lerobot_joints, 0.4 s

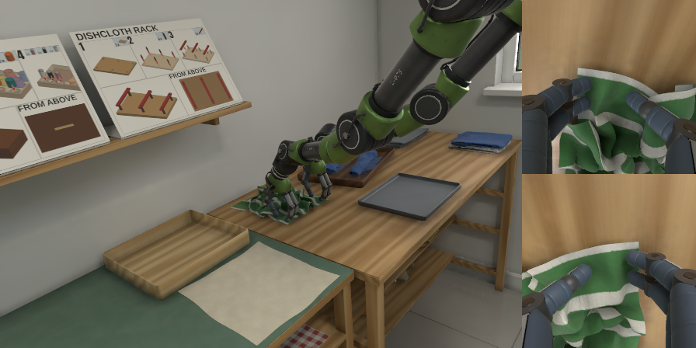R joints -12 33 44 -11 -39 -162, 697 -103 21, -2 0 -100, -100 -1 2, 36, tips 0 -27 146, 12 26 147, -12 26 147. L joints -15 35 40 -23 -40 -144, 699 82 20, -2 -1 -100, 99 14 -2, 36, tips 0 27 145, 12 -26 147, -12 -26 147. Torso joints 714. Base. Camera -183 953 635, 69 -63 -35, -70 -70 -12
{"right_j1.pos": -12.1, "right_j2.pos": 32.6, "right_j3.pos": 44.5, "right_j4.pos": -11.4, "right_j5.pos": -39.1, "right_j6.pos": -162.4, "right_grip.pos": 29, "right_thumb_x.pos": 0.0, "right_thumb_y.pos": -26.9, "right_thumb_z.pos": 145.6, "right_index_x.pos": 11.5, "right_index_y.pos": 26.2, "right_index_z.pos": 147.0, "right_middle_x.pos": -11.5, "right_middle_y.pos": 26.1, "right_middle_z.pos": 146.8, "left_j1.pos": -15.1, "left_j2.pos": 35.3, "left_j3.pos": 39.6, "left_j4.pos": -22.6, "left_j5.pos": -40.2, "left_j6.pos": -143.8, "left_grip.pos": 28, "left_thumb_x.pos": 0.0, "left_thumb_y.pos": 26.9, "left_thumb_z.pos": 145.4, "left_index_x.pos": 11.5, "left_index_y.pos": -25.9, "left_index_z.pos": 146.7, "left_middle_x.pos": -11.5, "left_middle_y.pos": -26.1, "left_middle_z.pos": 146.9, "t1.pos": 713.8, "forward.pos": 0.0, "left.pos": 0.0, "turn_left.pos": 0.0}

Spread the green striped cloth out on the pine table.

{"right_j1.pos": -12.2, "right_j2.pos": 33.0, "right_j3.pos": 43.4, "right_j4.pos": -11.6, "right_j5.pos": -38.4, "right_j6.pos": -162.0, "right_grip.pos": 29, "right_thumb_x.pos": 0.0, "right_thumb_y.pos": -27.6, "right_thumb_z.pos": 145.3, "right_index_x.pos": 11.5, "right_index_y.pos": 26.1, "right_index_z.pos": 147.1, "right_middle_x.pos": -11.5, "right_middle_y.pos": 26.0, "right_middle_z.pos": 146.9, "left_j1.pos": -15.1, "left_j2.pos": 35.4, "left_j3.pos": 39.1, "left_j4.pos": -22.8, "left_j5.pos": -39.8, "left_j6.pos": -143.6, "left_grip.pos": 28, "left_thumb_x.pos": 0.0, "left_thumb_y.pos": 27.1, "left_thumb_z.pos": 145.4, "left_index_x.pos": 11.5, "left_index_y.pos": -25.6, "left_index_z.pos": 146.9, "left_middle_x.pos": -11.5, "left_middle_y.pos": -26.0, "left_middle_z.pos": 147.0, "t1.pos": 713.8, "forward.pos": 0.0, "left.pos": 0.0, "turn_left.pos": 0.0}
